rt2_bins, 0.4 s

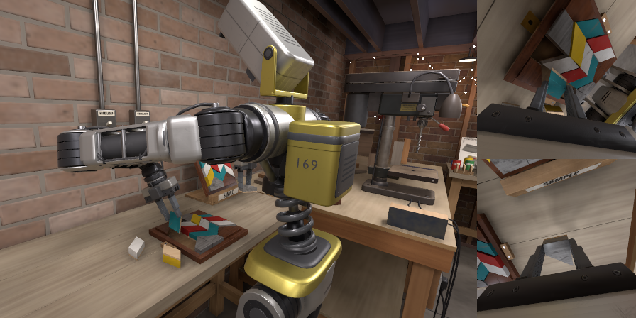R 365 -297 111, 0 0 -100, 1 -100 0, 49. L 387 72 77, -37 -22 -90, -80 -42 43, 33. Base. Camera -254 552 439, 60 -77 -20, -78 -62 4

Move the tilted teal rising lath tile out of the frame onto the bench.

0 128 128 128 128 128 128 154 128 128 139 128 128 128 199 128 128 128
